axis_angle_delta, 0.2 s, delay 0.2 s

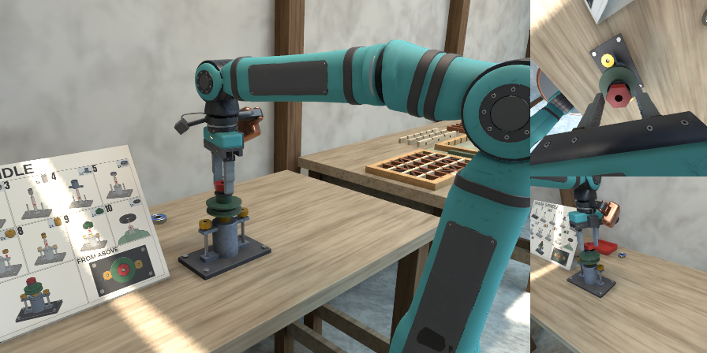R 481 120 182, 0 0 -100, 99 -11 0, 52. Base. Camera -325 541 489, 80 -52 -31, -55 -84 0

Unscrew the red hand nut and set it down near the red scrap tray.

position: 0.1 0.0 -0.1; rotation: -0.01 0.00 -1.00 38.1; gripper: 1.2
base: 0.0 0.0 0.0
